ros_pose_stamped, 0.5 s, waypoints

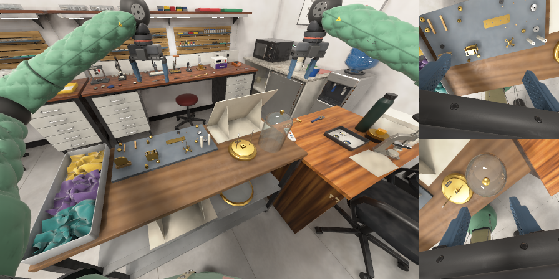R 808 -332 408, 0 0 -100, 0 -100 0, 61. L 744 287 403, 0 0 -100, 0 -100 0, 110. Base. Head 4 41. Camera 149 6 602, 75 5 -66, 7 -100 0
right_pose: {position: {x: 0.8075, y: -0.3321, z: 0.4085}, orientation: {x: 1.000, y: 0.000, z: -0.002, w: 0.002}}
right_gripper: {position: 0.0606}
left_pose: {position: {x: 0.7443, y: 0.2871, z: 0.4030}, orientation: {x: -1.000, y: 0.000, z: 0.001, w: 0.000}}
left_gripper: {position: 0.1100}
base: {forward: 0.0000, left: 0.0000, turn_left: 0.000}
head: {pan: 0.068, tilt: 0.715}

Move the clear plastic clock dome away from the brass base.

right_pose: {position: {x: 0.8045, y: -0.3232, z: 0.2837}, orientation: {x: 1.000, y: 0.000, z: -0.002, w: 0.000}}
right_gripper: {position: 0.0456}
left_pose: {position: {x: 0.7445, y: 0.2865, z: 0.4029}, orientation: {x: -1.000, y: 0.000, z: 0.000, w: 0.000}}
